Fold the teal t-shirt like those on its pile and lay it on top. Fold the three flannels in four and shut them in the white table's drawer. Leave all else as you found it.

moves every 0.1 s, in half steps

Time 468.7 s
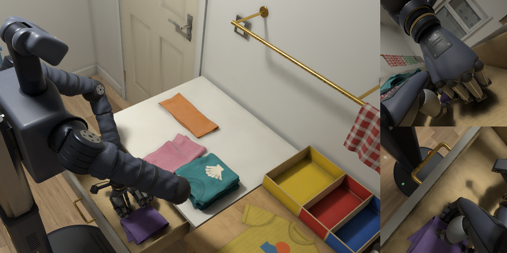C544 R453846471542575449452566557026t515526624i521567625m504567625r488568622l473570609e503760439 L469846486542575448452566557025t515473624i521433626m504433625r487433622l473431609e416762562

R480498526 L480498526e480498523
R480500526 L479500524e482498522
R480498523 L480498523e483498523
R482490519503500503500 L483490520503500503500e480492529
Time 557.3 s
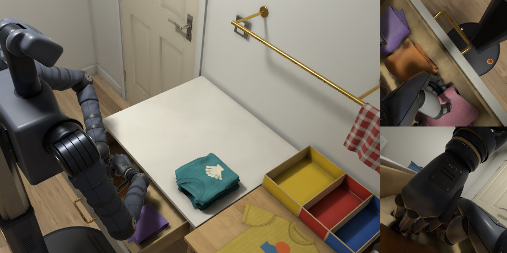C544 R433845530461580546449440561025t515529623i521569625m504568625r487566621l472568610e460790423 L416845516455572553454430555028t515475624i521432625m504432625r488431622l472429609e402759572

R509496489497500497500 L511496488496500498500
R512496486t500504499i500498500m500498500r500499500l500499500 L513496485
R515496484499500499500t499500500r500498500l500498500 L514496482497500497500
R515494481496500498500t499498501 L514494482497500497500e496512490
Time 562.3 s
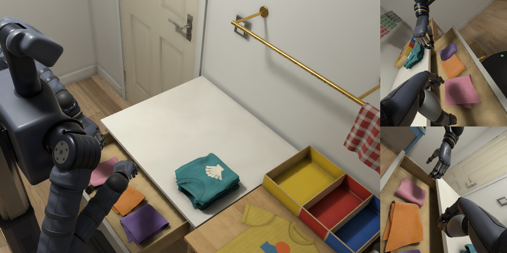C544 R456809486526592529481476595000t515543624i521552626m504550625r487551621l472553609e415776382 L410812535507599510420499560083t515503624i521404625m504404625r488404622l472403606e335733593

R496500447508528488500 L473494557495488483500
R490504441519524497500t501503499 L473494560499482484500
R486506437528522504500 L476492563502478485500
R481508431532522506500 L478492563505478485500
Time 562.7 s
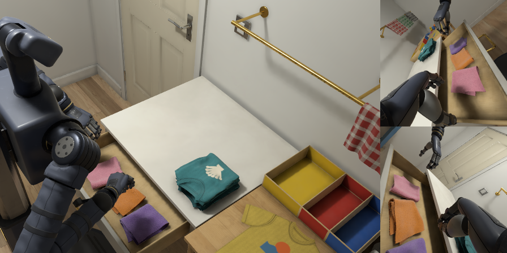C544 R453809473533587537498461592000t515542624i521551626m504550625r487550621l472553609e405758368 L404811548518598512413510549083t515503624i521404625m504404625r488404622l472403606e318723587

R473504438532520506500 L480494561504480486500
R473508443524518505500e641420432 L482496554503484489500
R477514448518516505500e649446459 L485496549503486489500
R481520447515516505500e617468483 L486496545502486490500
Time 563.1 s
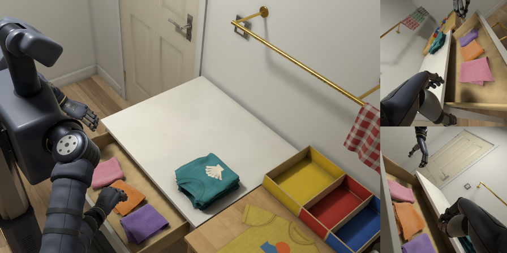C544 R448811461535581548511446583000t515542624i521551626m504550625r487550621l472553609e431740353 L401810560525595517409517538083t515503624i521404625m504404625r488404622l472403606e310717583

R477512451520514504500e572484497 L486494545503486492500
R473510452520514504500e542496502 L485494546505486490500
R468512453520516504500e522506504 L483496547503486489500
R467516449524518505500e507518507 L482496554502482487500
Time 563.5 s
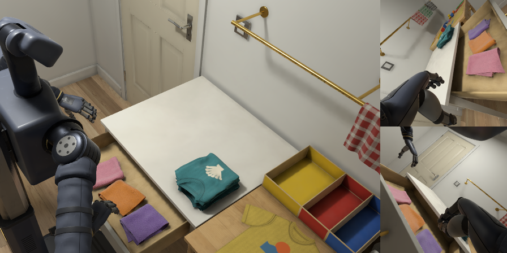C544 R442813451538574555522434572000t515542624i521551626m504550625r487550621l472553609e442738353 L398808570530593522407523529083t515503624i521404625m504404625r488404622l472403606e307713580

R466520447529520506500e497532511 L481494560502480485500
R466522453531522504500e485544516 L481494560504478483500
R469526463531522504500e468550518 L482496554504478483500
R474540475526524498500e441560524 L481498550504480483500
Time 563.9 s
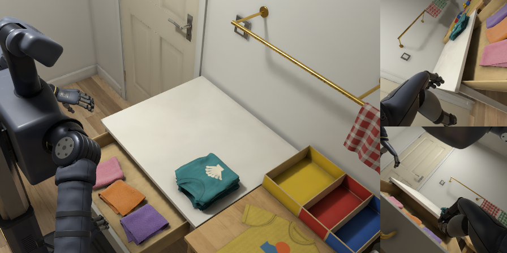C544 R435818441545561564535421551000t515542624i521551626m504550625r487550621l472553609e439746356 L394807583537588530407534514083t515503624i521404625m504404625r488404622l472403606e304710578

R477558483517528492500 L481498547501482483500
R481570491515528489500 L481498542501482483500
R485574495512526489500i500497499 L484500533501482483500
R493566501507520493500 L490500525501486486500
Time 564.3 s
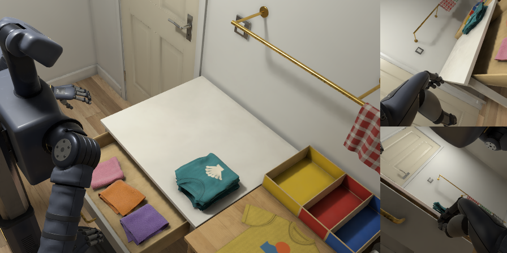C544 R432830439561551561536414536000t515542624i522551626m504550625r487550621l472553609e422762366 L390806591543584534410544504083t515503624i521404625m504404625r488404622l472403606e304711578

R500556503501512499500 L495500521502490490500
R506548503497506500500i499497499 L495502515502492493500
R508544506497504500500 L495502513499492493500
R511538509500504500500 L497500508499492493500
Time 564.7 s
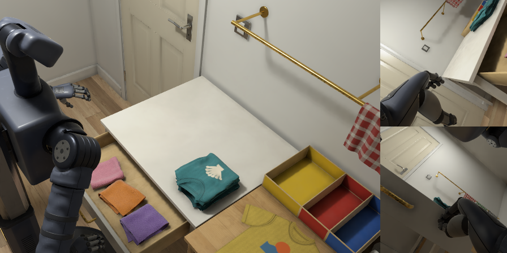C544 R433842440565550557537413533000t515542624i521552626m504550625r487550621l472553609e417770374 L389807595546580538414551497083t515503624i521404625m504404625r488404622l472403606e305712579

R512530511499504501500 L497500506500492492500
R510518508499504501500
R504506504
L501500501
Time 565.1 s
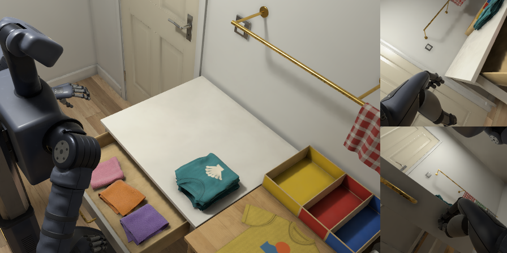C544 R435845442566550556538413532000t515542624i521552626m504550625r487550621l472553609e416773378 L389807596548579539416554495083t515503624i521404625m504404625r488404622l472403606e306713579

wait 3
Rt500503499
R501500499
hold
hold
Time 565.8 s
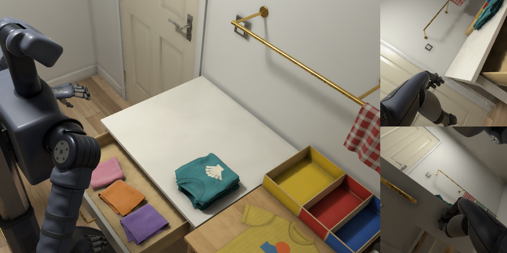C544 R435845441566550556539414532000t515542624i521552626m504550625r487550621l472553609e416773378 L389807596548579539416554495083t515503624i521404625m504404625r488404622l472403606e306713579

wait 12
Rt501504499
hold
hold
hold
R504500504t500503499i500497499
R511500509
R514500509
R514500509
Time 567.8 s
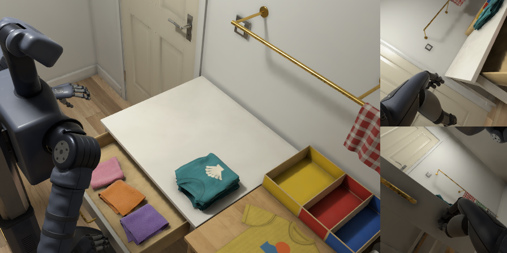C544 R436845443566550556539413532000t515542624i522551626m504550625r487550621l472553609e417773378 L389807596548579539416554495083t515503624i521404625m504404625r488404622l472403606e306713579

R512500511
R512500511
R516500512t501504499
R520500517 L500500500
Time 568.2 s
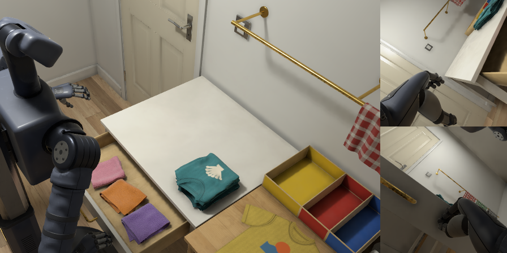C544 R439845445566550556539414532000t514541624i521550626m504550625r487550621l472553609e418774378 L389807596548579539416554495083t515503624i521404625m504404625r488404622l472403606e306713579

R523502520
R526502520
R529500523i500499499
R531500526t501503498
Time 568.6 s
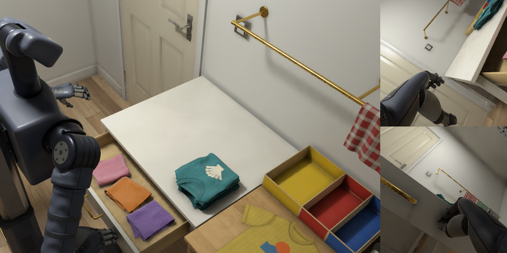C544 R444845449566550556539414532000t514541624i521550625m504550625r487550621l472553609e420775378 L389807596548579539416554495083t515503624i521404625m504404625r488404622l472403606e306713579

R531500526t501504498
R531500526
R531500526
R531500526
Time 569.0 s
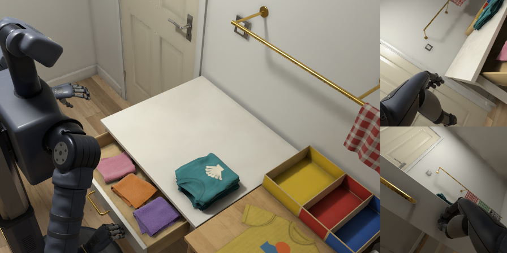C544 R450845454566550556539414532000t514541624i522550625m504550625r487550621l472553609e422776379 L389807596548579539416554495083t515503624i521404625m504404625r488404622l472403606e306713579

R531500526t500504499
R531500526
R531500526
R531500526t501503499
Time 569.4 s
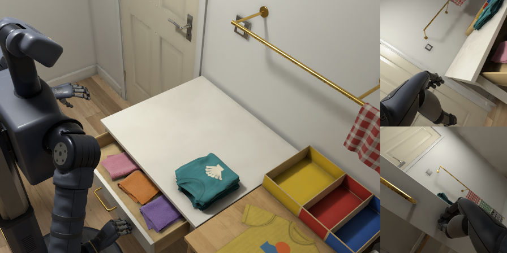C544 R456845459566550556539414532000t514541624i522550625m504550625r487550621l472553609e424777381 L389807596548579539416554495083t515503624i521404625m504404625r488404622l472403606e306713579

R531500526
R533500527
R531500526
R531500526
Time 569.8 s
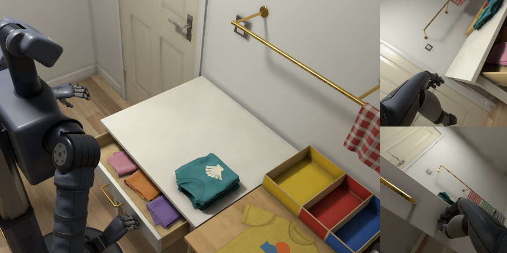C544 R463845464566550556539414532000t514541624i522550625m504550625r487550621l472553609e427779383 L389807596548579539416554495083t515503624i521404625m504404625r488404622l472403606e306713579

R530500527
R530500527t500503499
R531500526
R531500526i500500501
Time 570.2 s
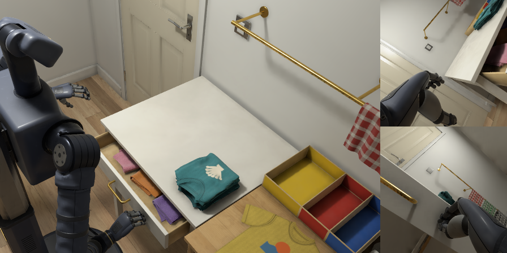C544 R469845469566550556539414532000t514541624i522550625m504550625r487550621l472553609e429781385 L389807596548579539416554495083t515503624i521404625m504404625r488404622l472403606e306713579

R531498526e521508514
R531498526
R530500524
R529500523
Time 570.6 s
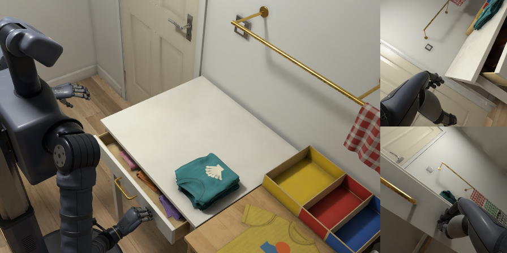C544 R474845474566550556539414532000t514540624i521549625m504550625r487550621l472553609e432783388 L389806596548579540416554495083t515503624i521404625m504404625r488404622l472403606e306713579

R524500521
R523500520
R522500518
R522500518
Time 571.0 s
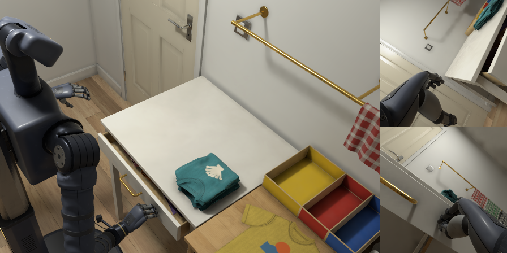C544 R479845478566550556539414532000t514540624i521549625m504550625r487550621l472553609e434784390 L389807596548579539416554495083t515503624i521404625m504404625r488404622l472403606e306713579

R518500516
R516500515i501501500
R514500512
R512500511
